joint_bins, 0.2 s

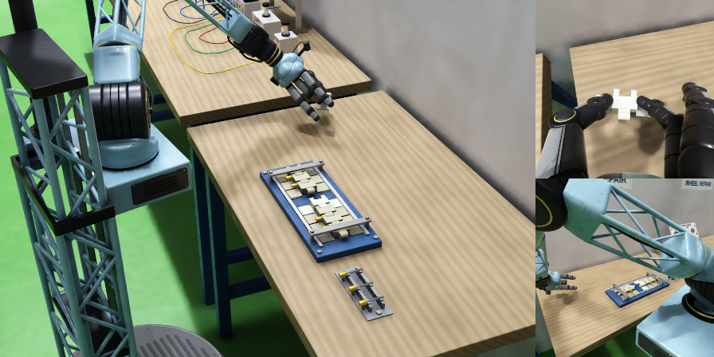R joints -65 57 -45 106 137 -16 25, 781 224 83, 63 -42 -65, -55 -84 2, 38, tips 0 -32 175, 30 101 174, 0 30 178, -30 105 172. Torso joints 543. Base. Camera -426 -1474 1138, 43 72 -55, 85 -52 -2

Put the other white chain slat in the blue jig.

112 123 103 153 110 161 131 39 128 129 128 128 129 127 128 126 127 128 125 128 128 128 128 128
